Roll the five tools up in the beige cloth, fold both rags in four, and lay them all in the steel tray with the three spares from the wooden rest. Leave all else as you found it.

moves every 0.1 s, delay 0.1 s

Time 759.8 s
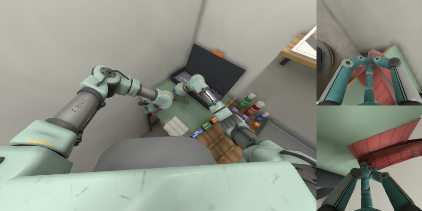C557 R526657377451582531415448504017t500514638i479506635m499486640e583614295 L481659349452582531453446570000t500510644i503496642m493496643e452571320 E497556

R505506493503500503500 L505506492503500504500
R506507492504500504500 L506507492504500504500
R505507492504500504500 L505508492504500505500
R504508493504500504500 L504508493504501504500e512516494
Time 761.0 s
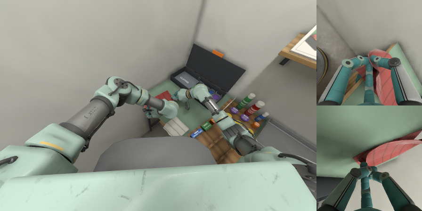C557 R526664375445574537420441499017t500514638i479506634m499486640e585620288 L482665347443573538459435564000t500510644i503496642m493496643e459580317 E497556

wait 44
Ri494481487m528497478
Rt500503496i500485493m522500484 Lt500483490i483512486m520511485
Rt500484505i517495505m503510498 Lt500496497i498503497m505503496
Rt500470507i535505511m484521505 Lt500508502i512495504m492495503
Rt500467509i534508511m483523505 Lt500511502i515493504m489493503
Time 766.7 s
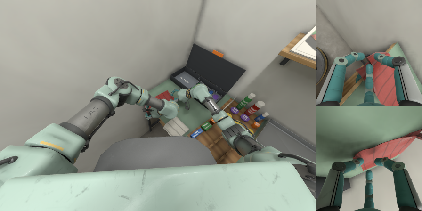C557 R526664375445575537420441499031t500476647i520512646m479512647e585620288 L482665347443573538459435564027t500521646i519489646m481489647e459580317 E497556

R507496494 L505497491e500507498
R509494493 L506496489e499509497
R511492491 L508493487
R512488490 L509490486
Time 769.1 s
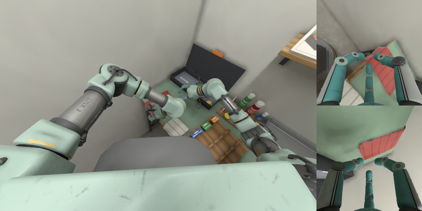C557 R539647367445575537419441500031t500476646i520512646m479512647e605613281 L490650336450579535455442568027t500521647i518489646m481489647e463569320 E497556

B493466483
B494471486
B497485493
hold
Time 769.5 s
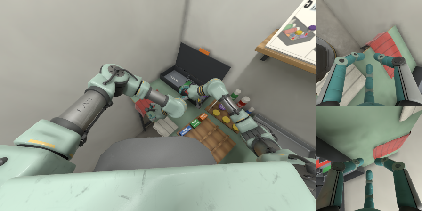C556 R543646367444574538420440500031t500476646i520512646m479512647e604613282 L494649336449578535457441568027t500521647i518489646m481489647e461568321 E497556

hold
hold
hold
hold
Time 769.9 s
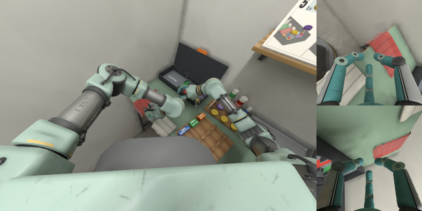C556 R536648368445575537419441499031t500476646i520512646m479512647e600615284 L487652337450579534455442568027t500521647i518489646m481489647e457570322 E497556

hold
hold
hold
hold
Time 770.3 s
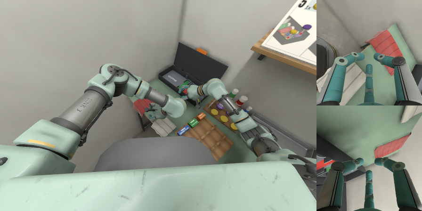C556 R542642368445574538420440500031t500476646i520512646m479512647e604609283 L494645337449579535456441568027t500521647i518489646m481489647e462564322 E497556

hold
hold
hold
L492495499502502497500t500504500i503498500m497498500
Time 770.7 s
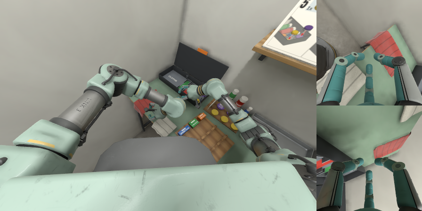C556 R538648368445575538420441500031t500476646i520512646m479512647e601615283 L490651337449579535455442568027t500521647i518489646m481489647e459570321 E497556

R499498499 L482492500505505493500t500512500i510494500m490494500
L473490501507506490500t500519500i517491500m483490500
L470491501507507488500i515492500
L470493501507507488500
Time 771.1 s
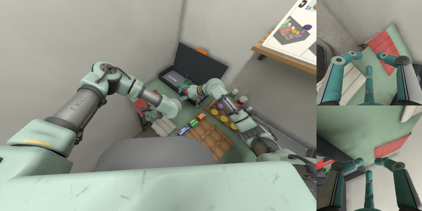C556 R538648368445574538420440500031t500476646i520512646m479512647e600615283 L485650337455580540455441567046t500532647i526485647m474485647e450568323 E497556

L471495501507507488500
L472497502508508487500
L471500503509509486500
L470502504509510485500
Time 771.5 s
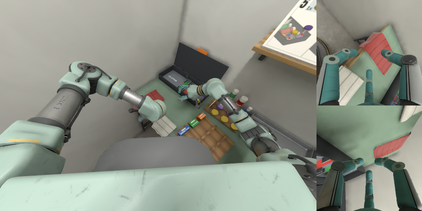C556 R538648368445575538420441500031t500476646i520512646m479512647e601615283 L477648338470582549452443567066t500541647i535480647m464479647e433568322 E497556

L469503505510510485500
L469505504510510485500
L471505504510510485500
L474506504510509485500
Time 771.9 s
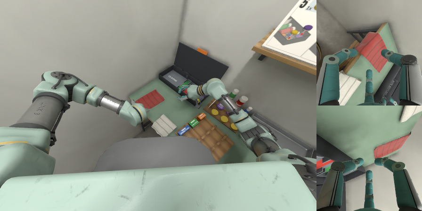C556 R538648368445574538420441500031t500476646i520512646m479512647e601615283 L467650341490579560450444566066t500541647i536480647m464479647e411573315 E497556

L477507504510509486500
L479508503509509486500
L479510503509509487500
L480510503509509487500
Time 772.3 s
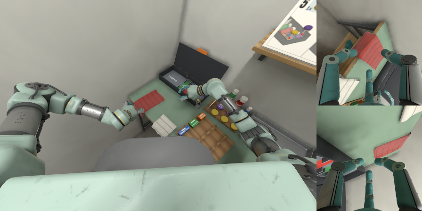C556 R538648368445575538420441500031t500476646i520512646m479512647e601615283 L459653343511572569447446565066t500541647i536480647m464479647e390576302 E497556

L481512502509509487500
L484512501509509487500
L485513501508509487500
L487513500508509487500
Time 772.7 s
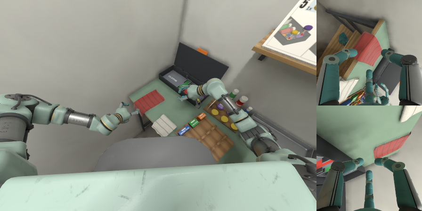C556 R538648368445575538420441500031t500476646i520512646m479512647e601615283 L454656344526563573446447565066t500541647i536480647m464479647e383578294 E497556

L489514500508509487500
L490515499509509487500
L490516499509509487500
L491516499509508488500
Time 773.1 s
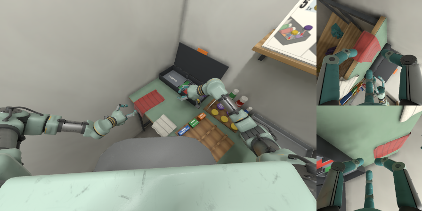C556 R538648368445575538420441500031t500476646i520512646m479512647e601615283 L451661345542551575444449566066t500541647i536480647m464479647e377583285 E497556

L491516499508508488500
L492516499508508488500
L493516498508509488500
L496516497508509488500
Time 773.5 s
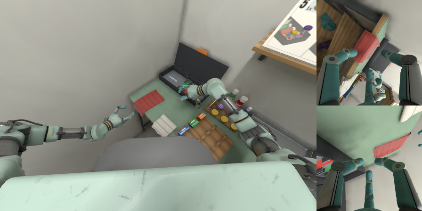C556 R538648368445575538420441500031t500476646i520512646m479512647e601615283 L448666345554537575443451566066t500541647i536480647m464479647e376591277 E497556

L497515497507509488500
L498514497507508488500
L498513498507508488500
L498513497507508488500
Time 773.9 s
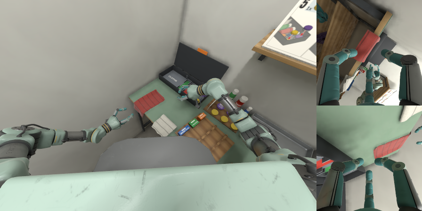C556 R538648368445575538419441500031t500476646i520512646m479512647e601615283 L447672345567521572443453567066t500541647i536480647m464479647e382600277 E497556

L498513498507508488500
L498513498507507488500
L499512498507507489500
hold
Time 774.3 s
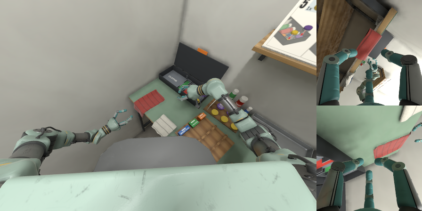C556 R538648368445575538420441500031t500476646i520512646m479512647e601615283 L446676345574508567442455568066t500541647i536480647m464479647e388608278 E497556

L500503498502503496500
hold
hold
hold
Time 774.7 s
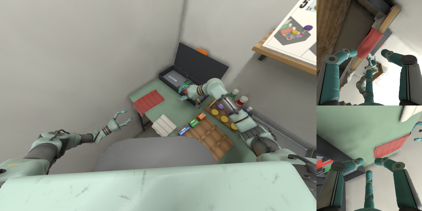C556 R538648368445575538420441500031t500476646i520512646m479512647e601615283 L446678344577500564443456569066t500541647i536480647m464479647e395613277 E497556

hold
L506497504t500509500i507496500m493496500
L512496509t500513500i511493500m489494500
L516495512t500512500i510494500
L517496513
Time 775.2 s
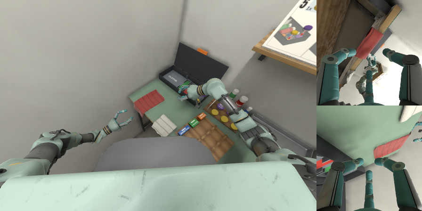C556 R538648368445575538419441500031t500476646i520512646m479512647e601615283 L448677346577500564443457569083t500550647i543475647m457475647e396613279 E497556

L516496513
L516497513
L515497513
L515497512
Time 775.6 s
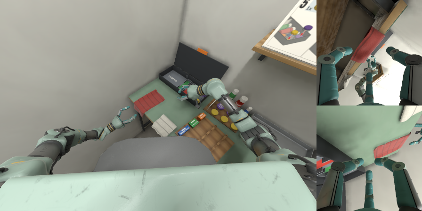C556 R538648368445575538420441500031t500476646i520512646m479512647e601615283 L453677350577500564443457569091t500554647i546473647m454473647e399614281 E497556

L516497512
L515498512
L515498512
L514498511
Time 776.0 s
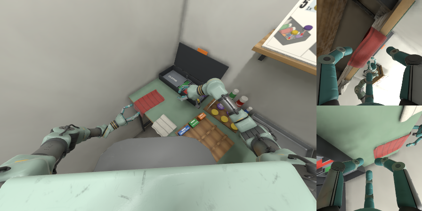C556 R538648368445575538420441500031t500476646i520512646m479512647e601615283 L458676355577500564443457569091t500554647i546473647m453473647e404615284 E497556

L514498510
L513498509
L509498507
hold
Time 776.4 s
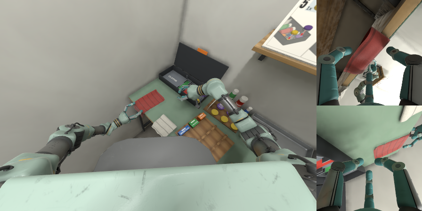C556 R538648368445575538420441500031t500476646i520512646m479512647e601615283 L462676358577500564443457569091t500554647i546473647m453473647e407615286 E497556

hold
L500498499
hold
hold
L500494499t500497500i497502500m503502500
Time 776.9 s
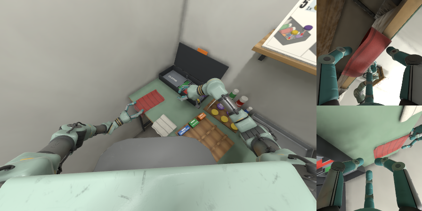C556 R538648368445575538420441500031t500476646i520512646m479512647e601615283 L463676359577500564443457569091t500554647i546473647m453473647e408615287 E497556

L500491498t500491499i489507499m511506499
L499488498t500495500i496502500m504502500
L498489497t500491499i489506499m511506499
L497490496t500498500i500500501m501500500
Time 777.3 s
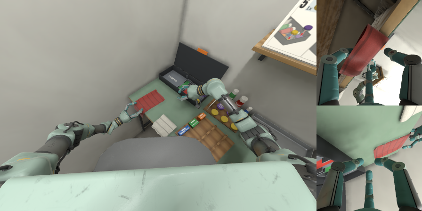C556 R538648368445575538420441500031t500476646i520512646m479512647e601615283 L463673359577500564443457569076t500547646i539477646m460477646e404613287 E497556

L495492495t500493500i491505499m510506499
L494493494t500498501i500500501m500500501
L493495493t500494500i492505499m507504499
L493496492t500498500i500500501m499500500
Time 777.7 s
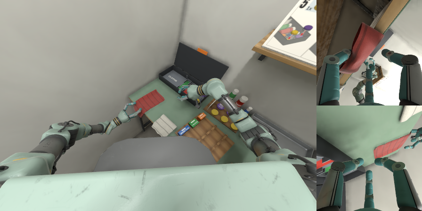C556 R538648368445575538420441500031t500476646i520512646m479512647e601615283 L462672358577500564442457569065t500542647i535480646m466480646e402612286 E497556

L493497493t500494499i492505498m508505498
L493498493t500498500i500500501m500500501
L494499494t500494499i492504498m507504499
L496500494t500498501i500500501m500500501
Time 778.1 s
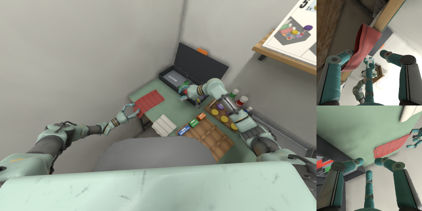C556 R538648368445575538420441500031t500476646i520512646m479512647e601615283 L459671356577500564443457569055t500537646i530483646m470483646e399611285 E497556

L497500496t500495499i493504498m507504498
L498500497t500486496i483510494m517510494
L498500498t500496501i497502501m503501501
L499500498t500498501m499499502
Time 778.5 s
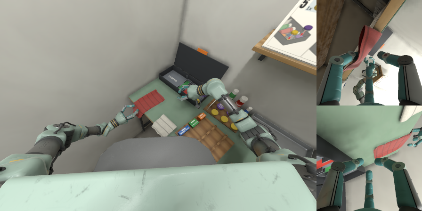C556 R538648368445575538420441500031t500476646i520512646m479512647e601615283 L458672355577500564443457569030t500526644i518489643m481489643e398611284 E497556

L500500498t500501502i501500502m499499502
Lt500500501i503498501m497498501
L500499499m498499501
Lt500497501i498501501m502501501
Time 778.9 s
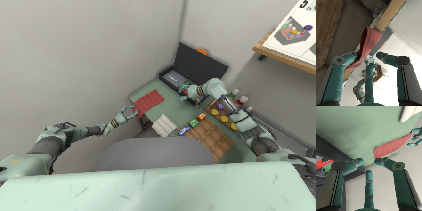C556 R538648368445575538420441500031t500476646i520512646m479512647e601615283 L458672355577500564443457569038t500528646i522487646m477487646e399611284 E497556

Lt500495500
Lt500494500
Lt500494500i495503500m504503500
Lt500494500i495503500m504503500
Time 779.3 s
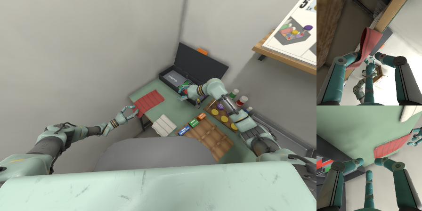C556 R538648368445575538420441500031t500476646i520512646m479512647e601615283 L458672355577500564443457569030t500522647i520488647m480488647e399611284 E497556

Lt500494500i495503500m504503500
Lt500494500i495503500m505503500
Lt500494500i495503500m505502500
Lt500494500i495503500m505502500
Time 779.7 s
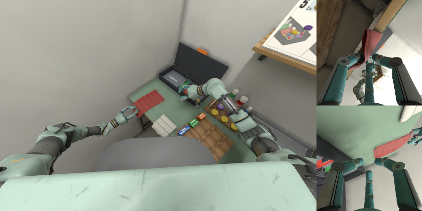C556 R538648368445575538420441500031t500476646i520512646m479512647e601615283 L458672355577500564443457569018t500516647i515491647m484491647e399611284 E497556

Lt500494500i495503500m505503500
Lt500494500i494503500m505503500
Lt500494500i494503500m505503500
Lt500494499i494504499m505503499
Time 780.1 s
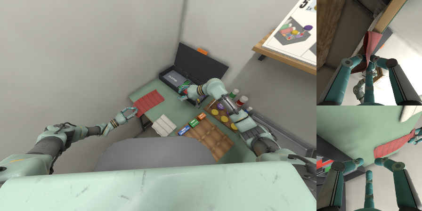C556 R538648368445575538420441500031t500476646i520512646m479512647e601615283 L458672355577500564443457569006t500509647i509494648m489494647e399611284 E497556

Lt500493499i493505498m506503499
Lt500492498i497503498m506503499
Lt500497498
Lm506503499
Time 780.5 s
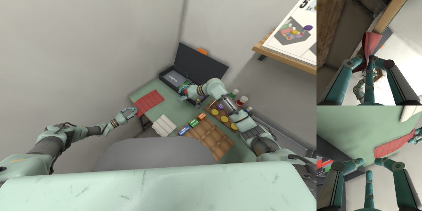C556 R538648368445575538420441500031t500476646i520512646m479512647e601615283 L458672355577500564443457569002t500507649i509492649m493497648e399611284 E497556

Lm506503499
Lt500496498i495504497m504501498
Lt500486493i483511489m515507490
Lt500477486i471518477m526514478
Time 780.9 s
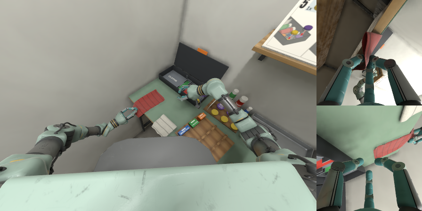C556 R538648368445575538420441500031t500476646i520512646m479512647e601615283 L458672355577500564443457569001t500507648i510493649m494498648e399611284 E497556

Lt500471479i464522467m533518468
hold
hold
hold
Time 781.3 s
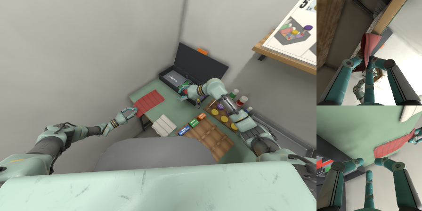C556 R538648368445575538420441500031t500476646i520512646m479512647e601615283 L458672355577500564443457569000t500506647i508493648m495497647e399611284 E497556

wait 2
L500490498501500501500
L500482498501499502500
L500475498502499503500e480479505
L500473497502499503500
L500472497502500503500
